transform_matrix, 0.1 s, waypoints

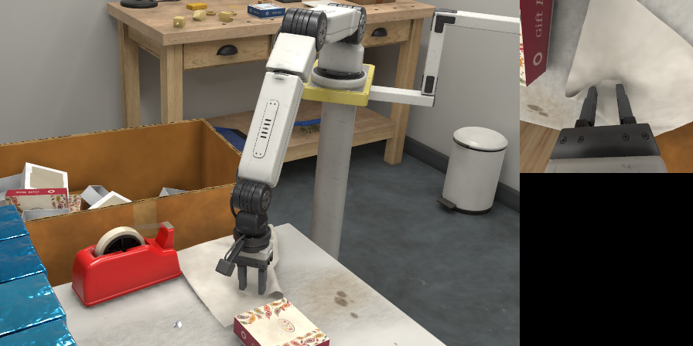R 655 -76 771, 0 5 -100, -14 -99 -5, 28. Camera 1634 124 1497, -88 -18 -44, -22 97 5
matrix: 0.990 -0.140 0.004 0.655 -0.140 -0.989 0.052 -0.076 -0.003 -0.052 -0.999 0.771; gripper: 0.028

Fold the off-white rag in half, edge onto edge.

matrix: 0.991 -0.137 0.006 0.655 -0.137 -0.989 0.051 -0.077 -0.001 -0.051 -0.999 0.763; gripper: 0.018
